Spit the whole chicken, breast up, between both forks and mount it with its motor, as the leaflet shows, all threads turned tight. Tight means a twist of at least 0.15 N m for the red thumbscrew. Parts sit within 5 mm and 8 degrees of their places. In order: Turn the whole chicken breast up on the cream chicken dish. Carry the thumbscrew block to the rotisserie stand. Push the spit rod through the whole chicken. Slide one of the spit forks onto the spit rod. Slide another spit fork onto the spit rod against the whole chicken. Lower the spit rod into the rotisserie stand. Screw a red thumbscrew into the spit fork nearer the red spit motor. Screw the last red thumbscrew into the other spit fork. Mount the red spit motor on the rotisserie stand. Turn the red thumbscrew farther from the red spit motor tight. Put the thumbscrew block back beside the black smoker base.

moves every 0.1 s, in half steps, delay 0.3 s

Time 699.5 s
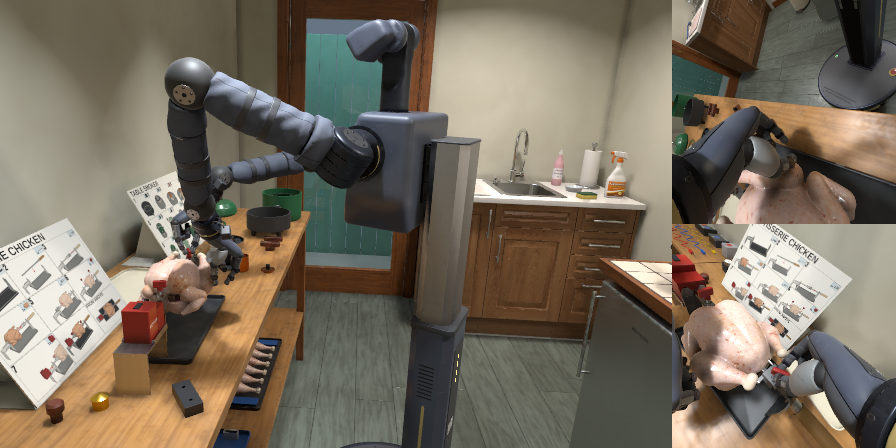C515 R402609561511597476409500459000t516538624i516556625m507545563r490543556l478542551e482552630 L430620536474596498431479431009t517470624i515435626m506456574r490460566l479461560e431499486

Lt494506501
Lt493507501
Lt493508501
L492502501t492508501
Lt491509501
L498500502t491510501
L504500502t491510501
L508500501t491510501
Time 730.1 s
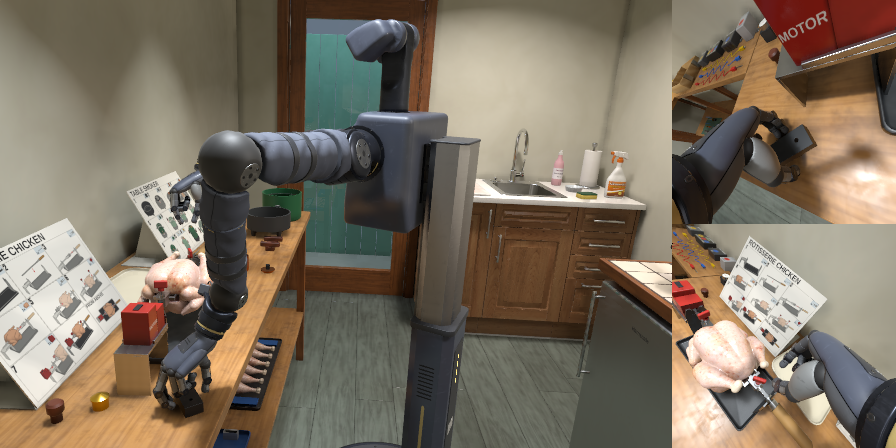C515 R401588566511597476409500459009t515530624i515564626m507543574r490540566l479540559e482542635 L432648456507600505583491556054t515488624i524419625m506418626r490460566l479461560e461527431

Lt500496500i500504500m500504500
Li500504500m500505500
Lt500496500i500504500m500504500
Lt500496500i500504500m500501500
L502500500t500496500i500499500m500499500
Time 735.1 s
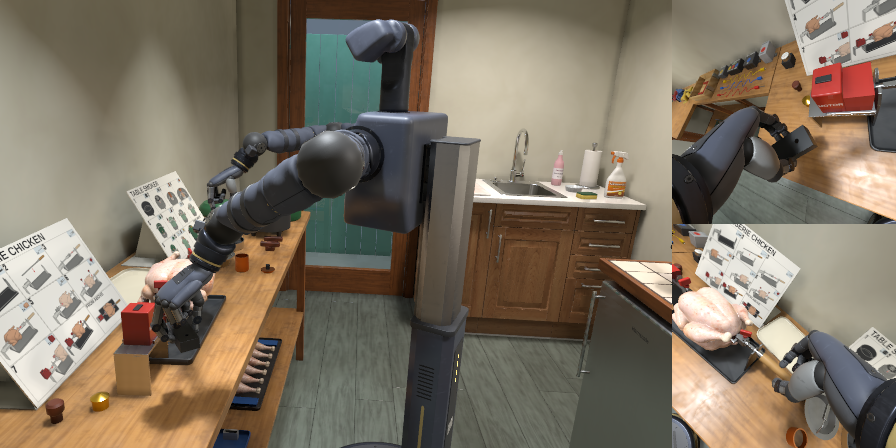C515 R420588593506598482403502477009t515530624i515564626m507543574r490540566l479540559e500537660 L430611458508600505582491557030t515475624i523430625m506430625r490457556l478458551e500525420

R550498575506514499500 L452434563500496502500
R550502573506514499500 L445454570500494500500
R550502573504512500500 L442468576500494500500
R550500575504512498500e574488531 L440482583500494500500
R552498575506514499500 L440490585500492500500
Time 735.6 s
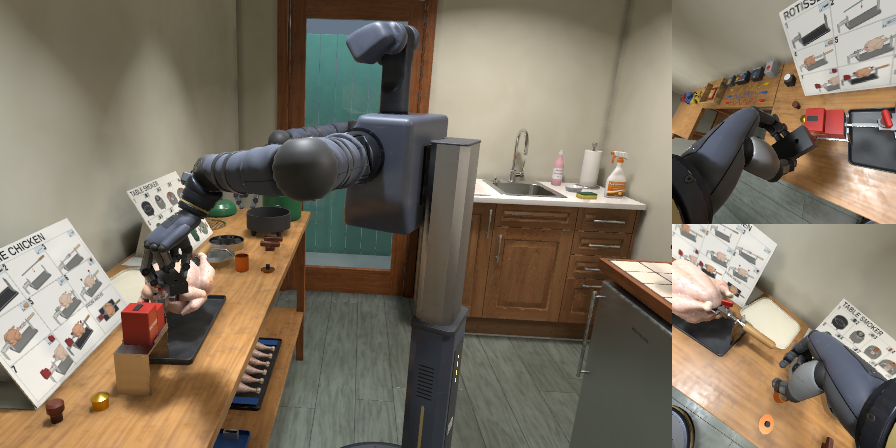C515 R434588614503599486401502490009t515530624i515564626m507543574r490540566l479540559e518535673 L421590471507600505580491559030t515475624i523430625m506430625r490457556l478458551e491527421

R552498575506514499500 L442494584500492502500
R552502573504514500500 L442496582500494502500
R552498573504514500500 L440494583500494502500e407514570
R552498575506512499500 L440494583500494500500
R552500575506512499500 L442492582500494500500
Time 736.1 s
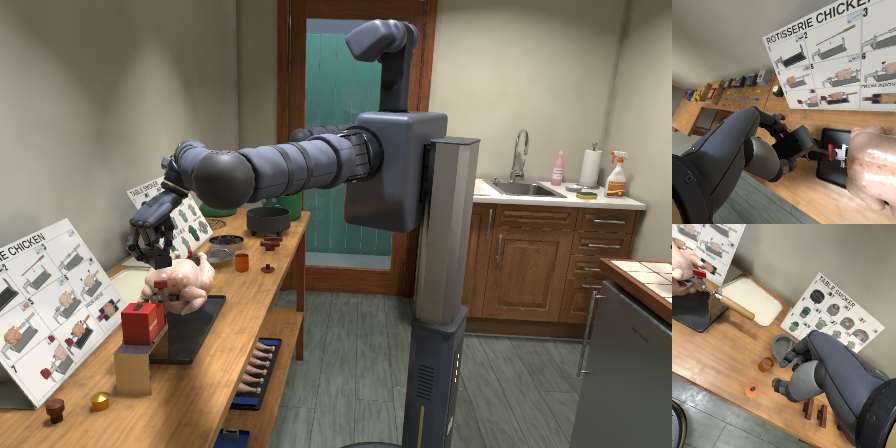C515 R448588634502599490400502503009t515530624i515564626m507543574r490540566l479540559e538533681 L405587494507600506576491565030t515475624i523430625m506430625r490457556l478458551e459535433

R552500573506514499500 L444494582500494500500
R552498573506514501500 L442494582500494502500
R550498573506514501500 L442494580500494502500
R550500573504514500500 L442494580500494502500
R549500569504512500500 L444492580500492502500e461498590
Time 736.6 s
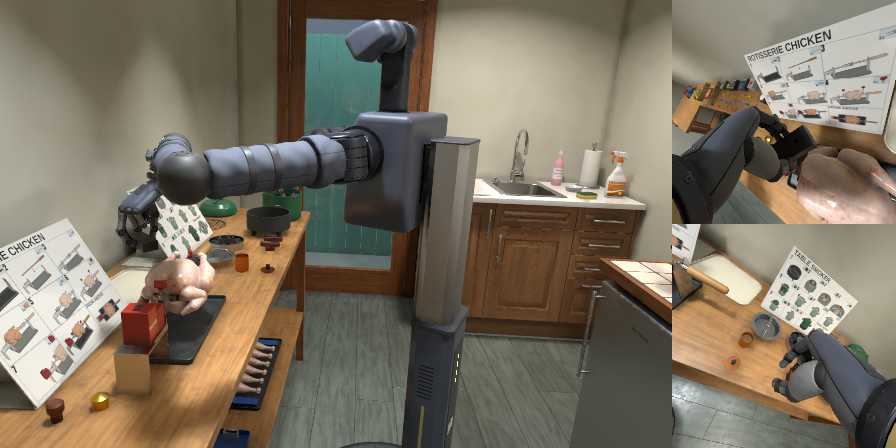C515 R463588654501600495401502516009t515530624i515564626m507543574r490540566l479540559e560534684 L388586517507600506572491569030t515475624i523430625m506430625r490457556l478458551e436539455

R545500562504512500500 L449492574500494502500e469492586
R538500552504510500500 L456494563500496502500
R530498541504508500500 L465496548500496502500
R521498528502506500500 L475494533
R512498515 L488494515
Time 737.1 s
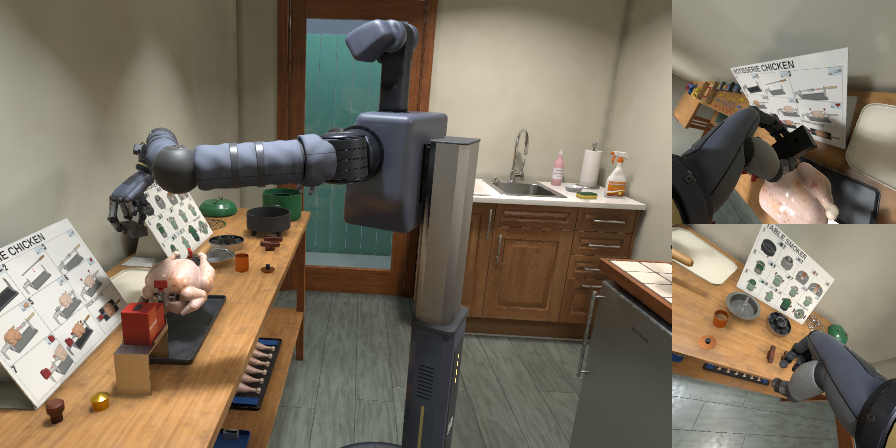C515 R476588673500600499404500528009t515530624i515564626m507543574r490540566l479540559e578534681 L374586539507600506568491573030t515475624i523430625m506430625r490457556l478458551e425539480

L496496502
hold
L502496498
hold
hold
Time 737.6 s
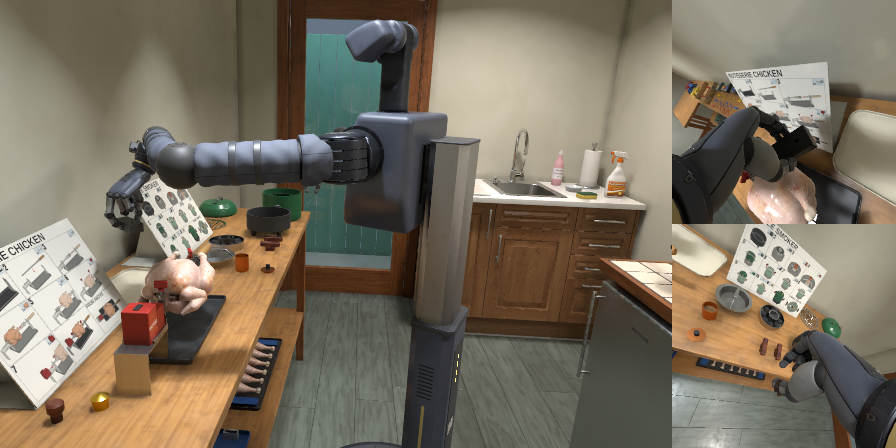C515 R479588678500600500405500531009t515530624i515564626m507543574r490540566l479540559e583534680 L369586545506600506567491574030t515475624i523430625m506430625r490457556l478458551e423539491

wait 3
L502494500
hold
hold
R504498500
hold
L502496500 B495500494
B484500480
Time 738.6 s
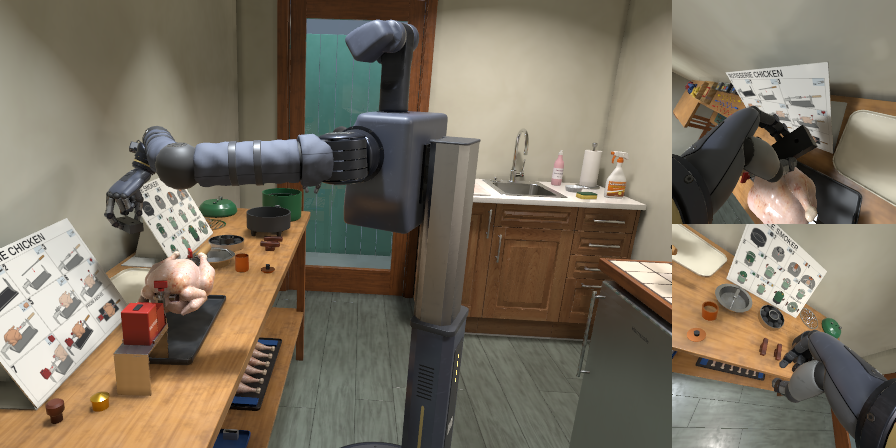C515 R479588678500600500405500531009t515530624i515564626m507543574r490540566l479540559e583534680 L369585545506600507567491574030t515475624i523430625m506430625r490457556l478458551e423539491

R506498499 L506494501 B470501461
Lt505462484m499520492 B458502445
R520496500 L520484502 B450503436
B446503434
R508496495 L506492495 B448503436
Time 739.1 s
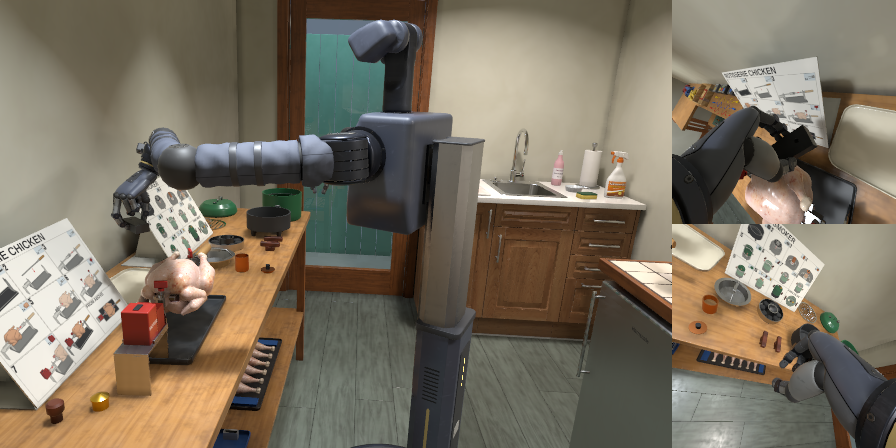C515 R491588678501600500407501536009t515530624i515564626m507543574r490540566l479540559e596534674 L373587552507600506570491571030t515475624i523430625m506430625r490457556l478458551e426539494

B454503443
B464502455
B477501473
R492502503 L494500501 B492501490
L494500499 B504501493
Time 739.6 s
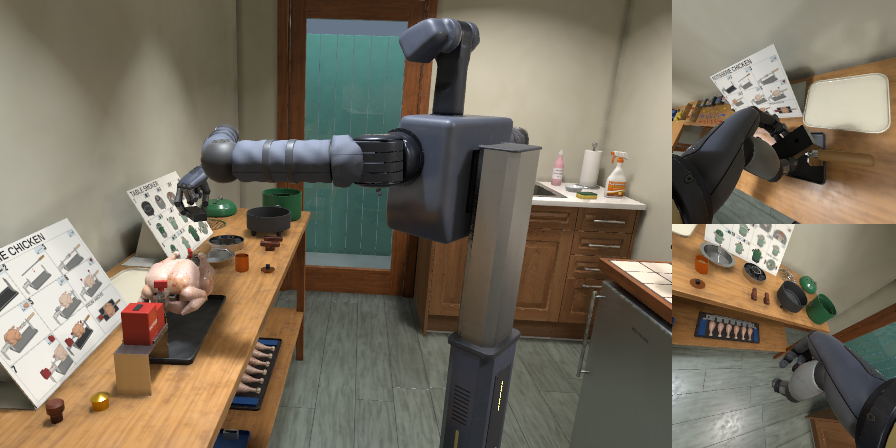C515 R550587671500600500418500557009t515530624i515564626m507543574r490540566l479540559e649534643 L406585576507600505585492552030t515475624i523430625m506430625r490457556l478458551e440539509

L492502501500498498500 B513501485
L494502505 B519500472
L503498508 B526500460
R509502505 L509494509 B533499450
B538499442
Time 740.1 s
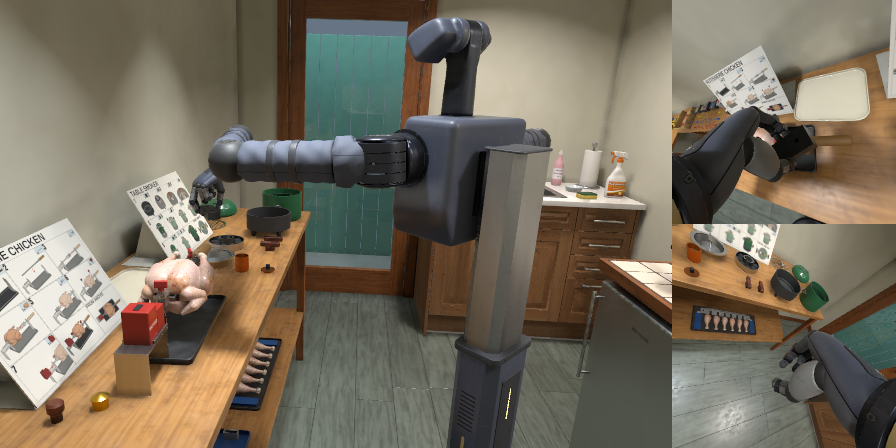C515 R561587670500600500422500562009t515530624i515564626m507543574r490540566l479540559e659534635 L411585584508600504588491547030t515475624i523430625m506430625r490457556l478458551e442539515

R502502504 L501496506500502500500 B543498435
B547497429
B550497423
L504496502 B552496422
B553496420
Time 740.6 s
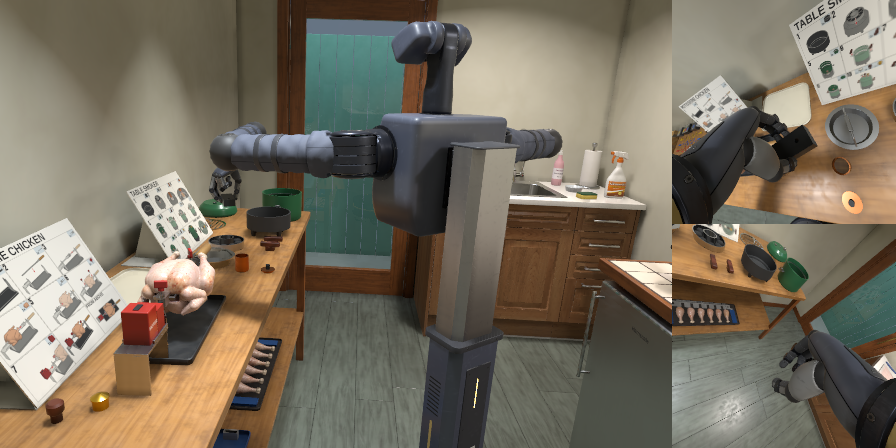C515 R580588685500600500435500576009t515530624i515564626m507543574r490540566l479540559e668534632 L416585631509600503595491529030t515475624i523430625m506430625r490457556l478458551e433539556

R506500499 B553496421
B551496425
B548496428
B545497434
B540497442
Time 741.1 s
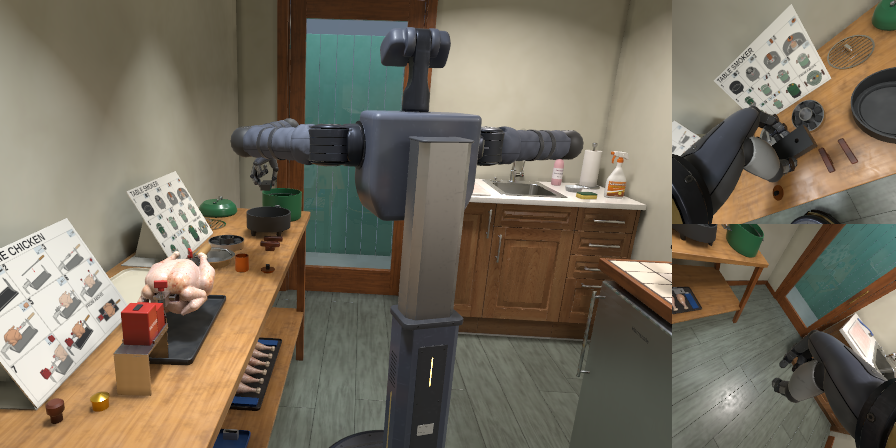C515 R612588701500600500460500592009t515530624i515564626m507543574r490540566l479540559e682534624 L440586697509600500600491499030t515475624i523430625m506430625r490457556l478458551e434539620

B535498450
R500498496 B529498459
L497494494 B522499469
L495494494 B514499480
R497496494 B507499491
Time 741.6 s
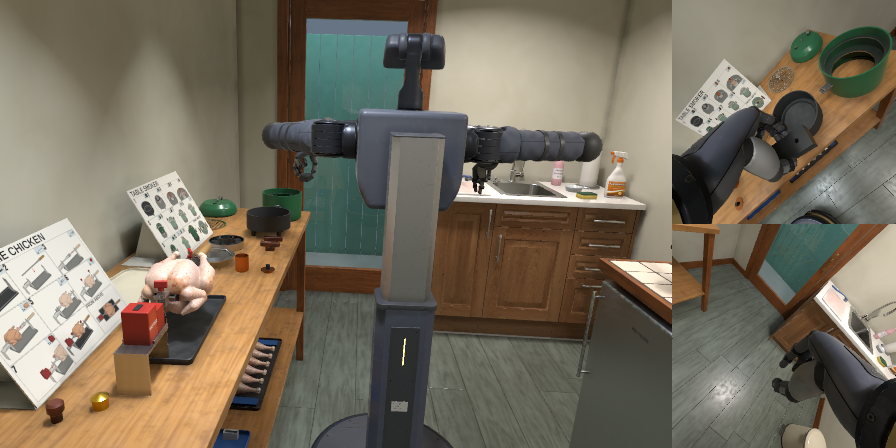C515 R642588707500600500484500599009t515530624i515564626m507543574r490540566l479540559e690534615 L474586745509600497596491475030t516475624i523430625m506430625r490457556l478458551e449539672

R495496494 L495492490 B504499502
Lt503462484m500519492 B508499514
L498496498 B516500528
R499502506 L497500506 B523500542
R495504513 L495504509498498500500 B530501554
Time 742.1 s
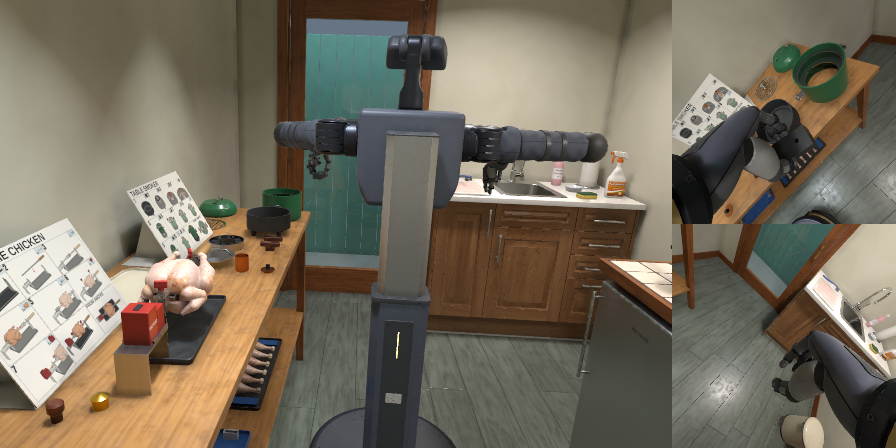C515 R650588708500600500490500600009t515530624i515564626m507543574r490540566l479540559e692534614 L484585756509600497595491469030t516475624i523430625m506430625r490457556l478458551e455539685

B536501563
B540502571
L498496496 B542503577
R498498498 B544503580
B544503578
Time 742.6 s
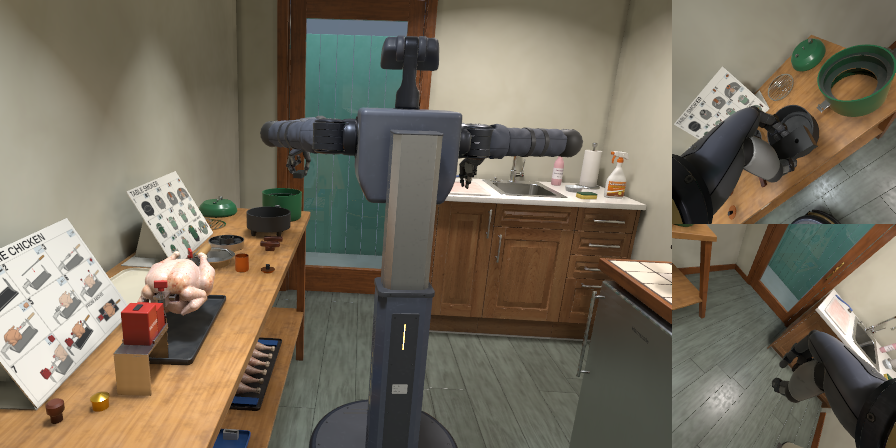C515 R630588736500600500475500597009t515530624i515564626m507543574r490540566l479540559e687534649 L459585757509600498598491485030t515475624i523430625m507430625r490457556l478458551e442540682

B543503575
B540503571
B536503564
B531502554
B525502542
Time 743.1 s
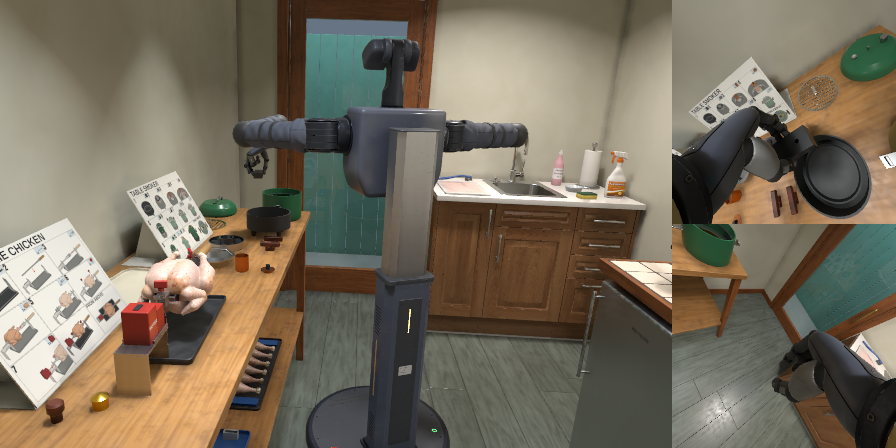C515 R586588776500600500449500586009t515530624i515564626m507543574r490540566l479540559e665534708 L415586748509600501599491513030t515475624i523430625m507430625r490457556l478458551e420540671

R508498495 L506492499 B517501529
B509501516
R510498495 L508492501
hold
hold
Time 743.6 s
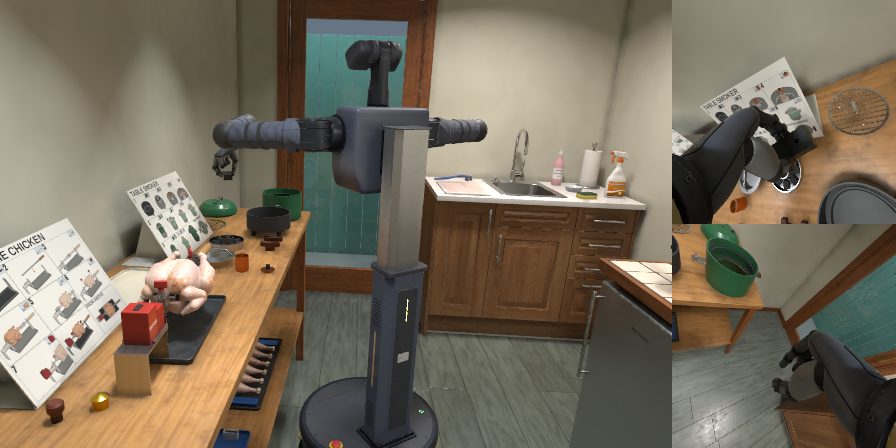C515 R550588794501600500433501575009t515530624i515564626m507543574r490540566l479540559e641534743 L388586735509600502594491531030t515475624i523430625m507430625r490457556l478458551e408540660

hold
L498498498
hold
hold
hold
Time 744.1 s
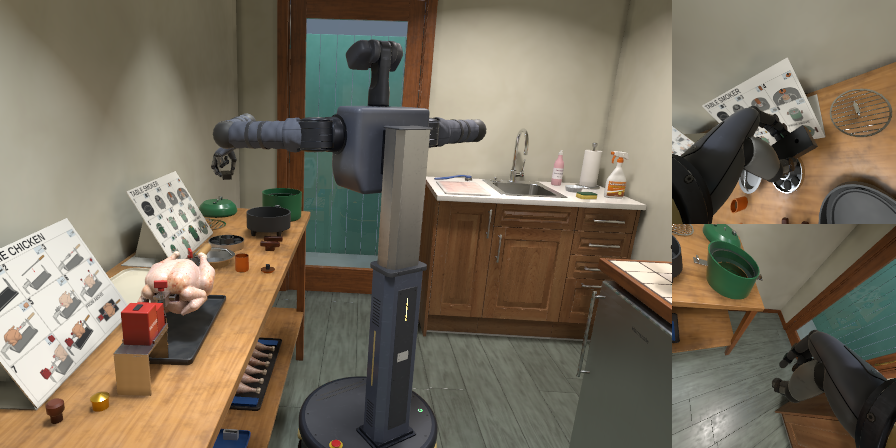C515 R550588794500600500433500574009t515530624i515564626m507543574r490540566l479540559e640534744 L388585734509600503594491532030t515475624i523430625m507430625r490457556l478458551e407540661

L506528501
L507566505500502502500
L507592507
L507598507502502502500
L511602507e511542505
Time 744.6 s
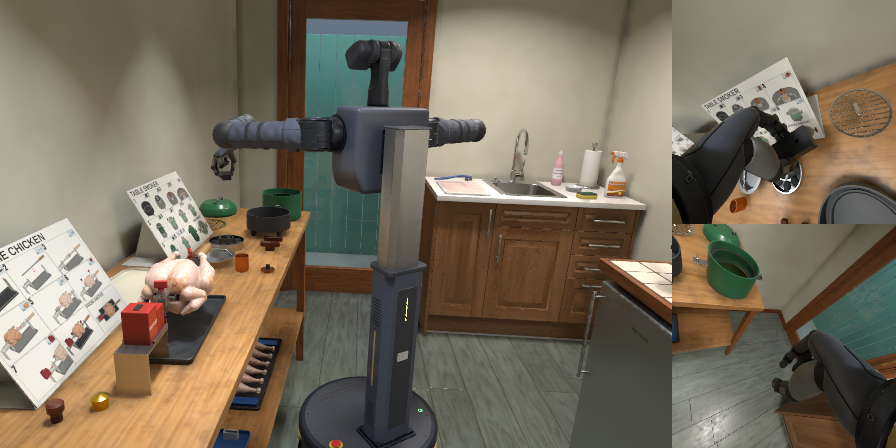C515 R550588794500600500433500574009t515530624i515564626m507543574r490540566l479540559e640534744 L388588735509600503594491532030t515475624i523430625m507430625r490457556l478458551e407541661

L511600505502502502500e513540509
L506600503502502502500e515542511
L504600502e519546512
L502594502e521544512
L502584500e522538514
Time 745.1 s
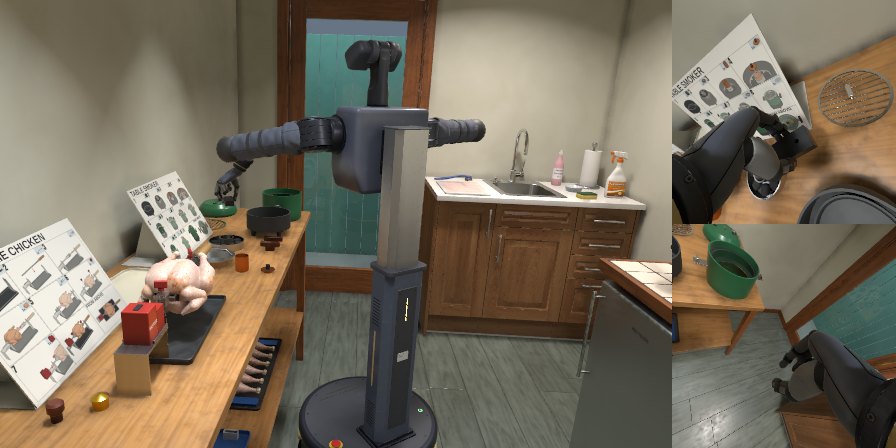C515 R550588794500600500433500574009t515530624i515564626m507543574r490540566l479540559e640535744 L390616737507600503595492530030t515475624i523430625m507430625r490457556l478458551e410553662

L502566498e517530512
L502548498t505462484e515522509
L502528500e511514507
L500516500e506508503
L500508500e502504502
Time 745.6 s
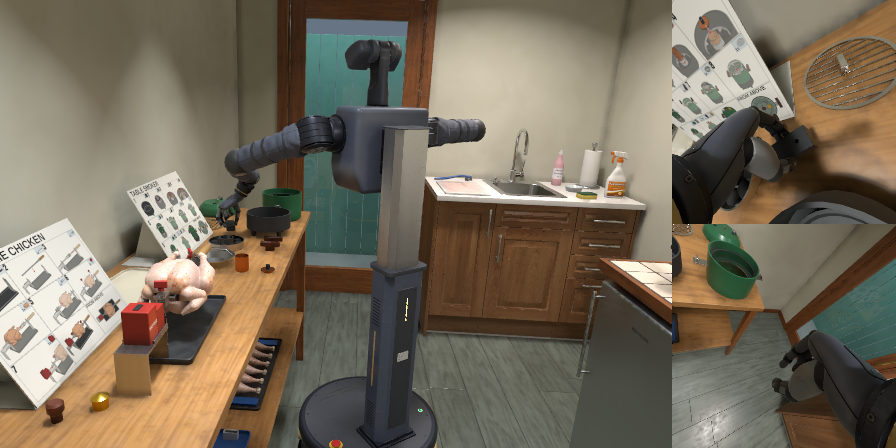C515 R550588794500600500433500574009t515530624i515564626m507543574r490540566l479540559e640534744 L391641737507600504595492529030t515475624i523430625m507430625r490457556l478458551e416564666

L500504498
L502500500
L502498500
hold
L500498498
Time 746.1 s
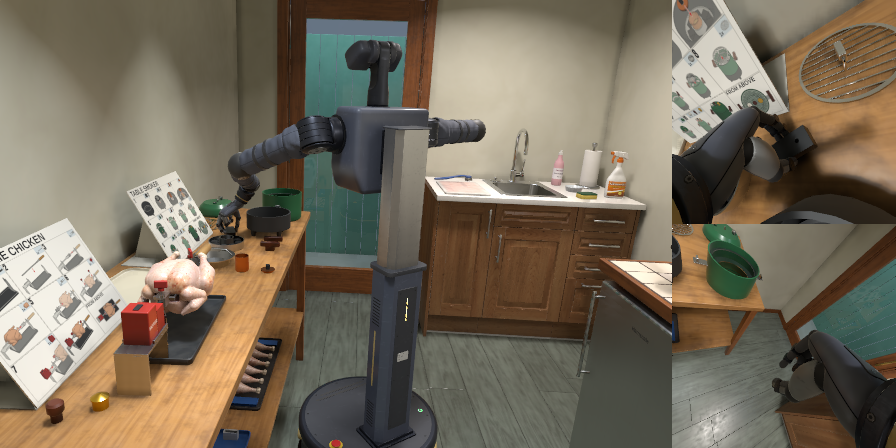C515 R550588794500600500433500574009t515530624i515564626m507543574r490540566l479540559e640535744 L391647737507600504595492529030t515475624i523430625m507430625r490457556l478458551e418567667

hold
hold
L500498500t503471490i499516496m499515495
Lt501490498i500505499m499505499
Lt500501500i500499500m500499500
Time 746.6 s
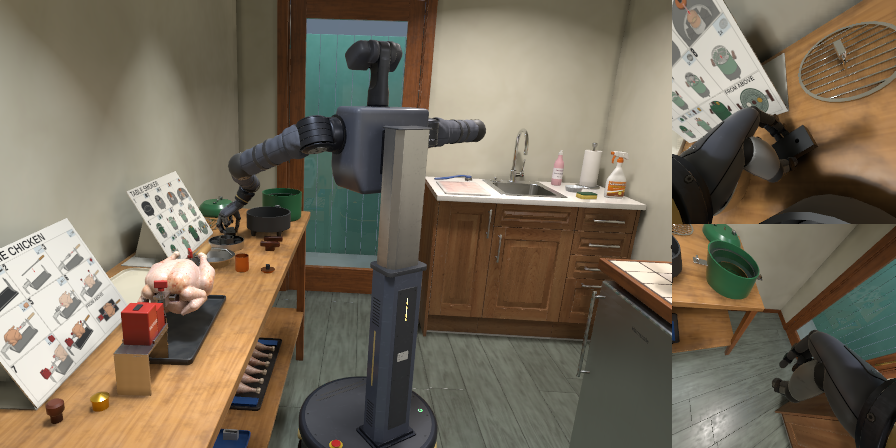C515 R550588794500600500433500574009t515530624i515564626m507543574r490540566l479540559e640535744 L391648737507600504595492529030t516475624i524430625m506430625r490457556l478458551e418567668

Lt500502500i499498500m500498500
Lt500502500i499497500m501497500
Lt500503500i500496500m500496500
Lt500508500i500493500m500493500r500502504l500501504
Lt500506500i500497500m500496500r500501503l500501503
Lt500503500i500499500r500502507l501502505
Lr500500504l500500503
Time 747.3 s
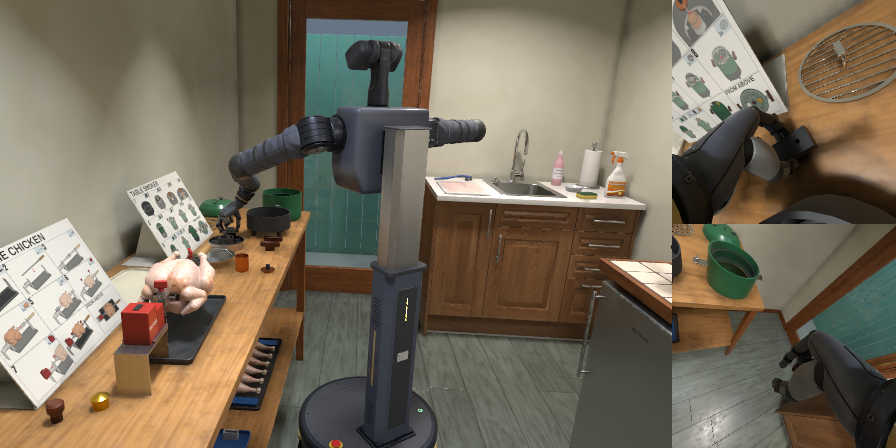C515 R550588794500600500433500574009t515530624i515564626m507543574r490540566l479540559e640535744 L391647737507600504595492529037t515479625i523426626m507426626r490457556l478458551e418567668

Lr500500504l500500503
Lr500500502l500500502
Lr500500502
Ll501500501
L500496500r500501501l501500501
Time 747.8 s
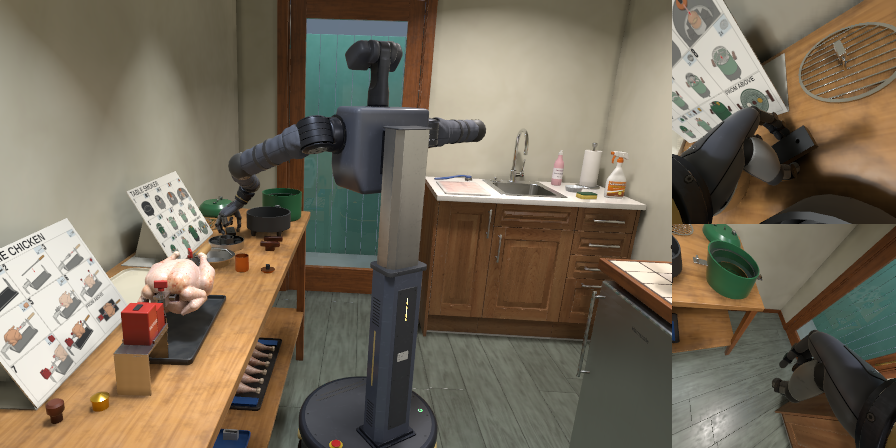C515 R550588794500600500433500574009t515530624i515564626m507543574r490540566l479540559e640535744 L391647737507600504595492529046t515484625i523423626m507422626r490459563l478460557e418567668

L502480498r500501501
L500458500r500501501l500501501
L500434500
L500418500
L500412500e478458484
L500410498e479454488
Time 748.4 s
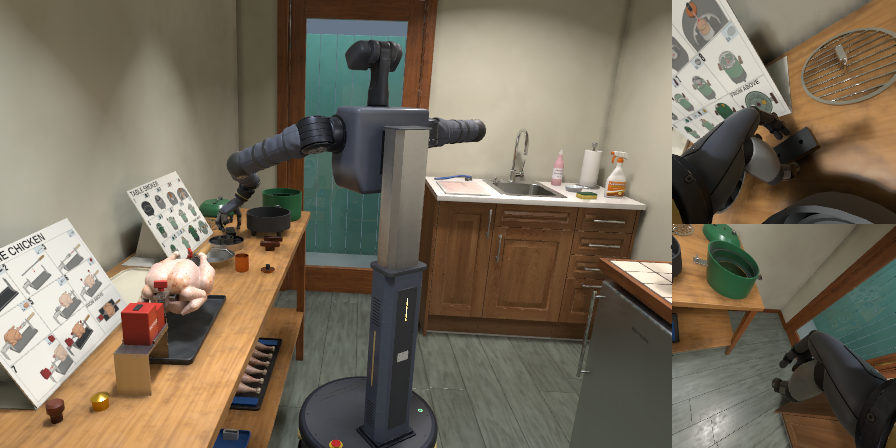C515 R550588794500600500433500574009t515530624i515564626m507543574r490540566l479540559e640535744 L391643737507600504595492529046t515484625i523423626m507422626r490460566l479460559e417565666

L500410500e483458488
L500410500e485460491
L500412500e487458493
L502420500
L500432500
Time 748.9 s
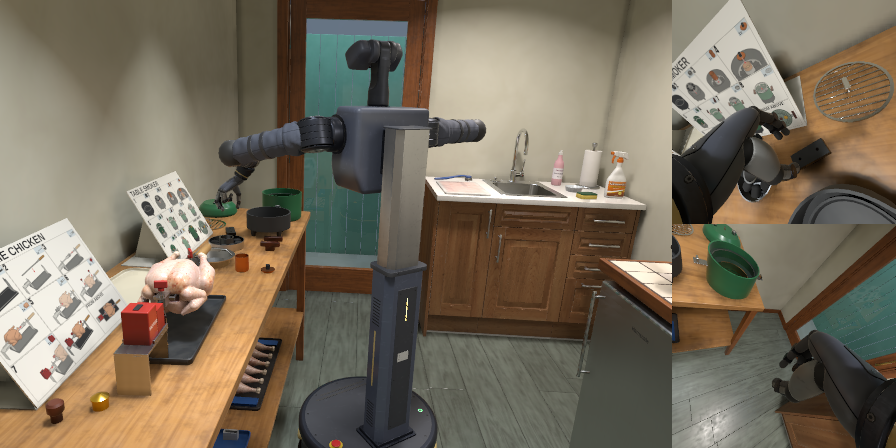C515 R550588794500600500433500574009t515530624i515564626m507543574r490540566l479540559e640534744 L391619737507600504595492529046t515484625i523423626m507422626r490460566l478461559e411555663

L500446500
L498468500
L500490500
L500500500
L500500500
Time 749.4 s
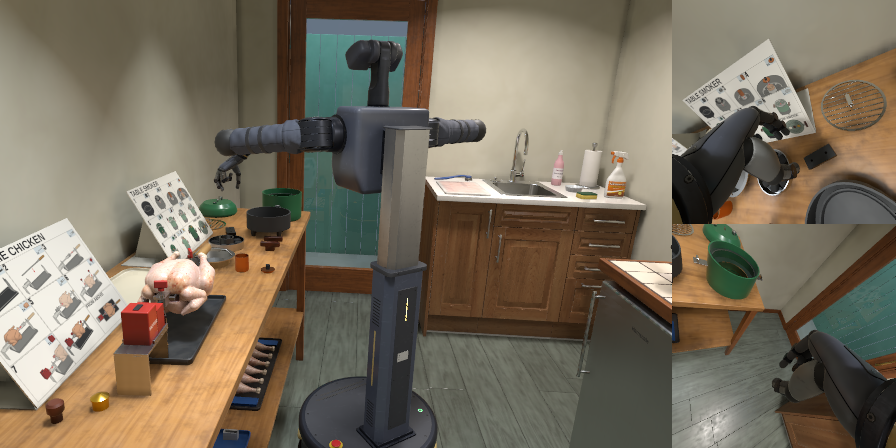C515 R550588794500600500433500574009t515530624i515564626m507543574r490540566l479540559e640535744 L391599737507600504595492529046t515484625i523423626m507422626r490460566l478461559e408546662

hold
hold
hold
hold
L498502500
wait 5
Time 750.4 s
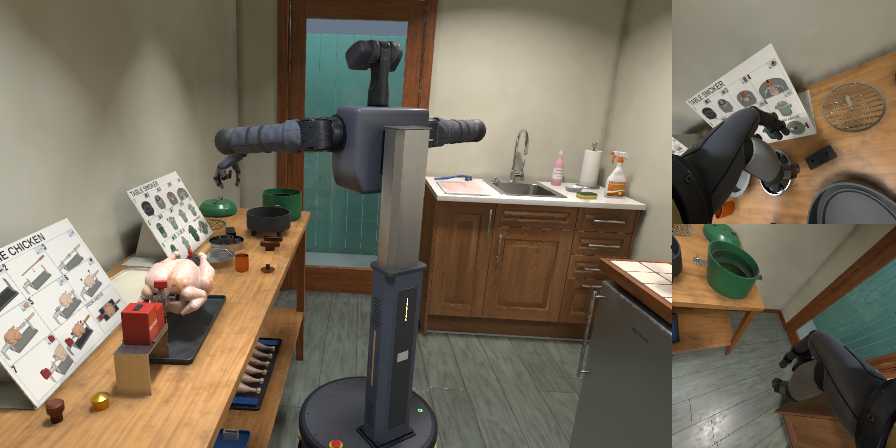C515 R550588794500600500433500574009t515530624i515564626m507543574r490540566l479540559e640535744 L391598737507600504595492529046t515484625i523423626m507422626r490460566l478461559e408545662

hold
hold
hold
hold
hold
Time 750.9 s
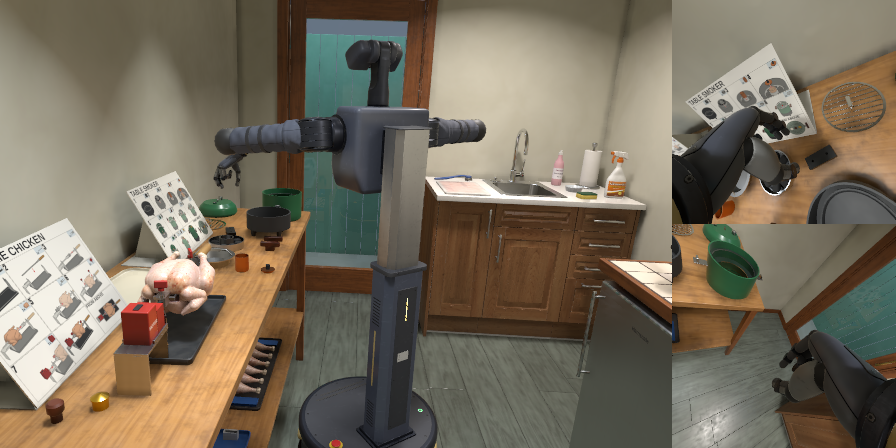C515 R550588794500600500433500574009t515530624i515564626m507543574r490540566l479540559e640535744 L391598737507600504595492529046t515484625i523423626m507422626r490460566l478461559e408545662

hold
hold
hold
hold
hold
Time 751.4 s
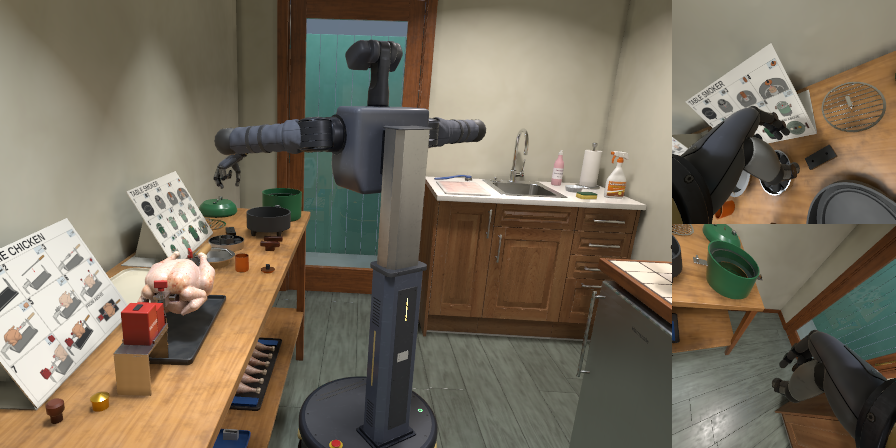C515 R550588794500600500433500574009t515530624i515564626m507543574r490540566l479540559e640535744 L391598737507600504595492529046t515484625i523423626m507422626r490460566l478461559e408545662

done
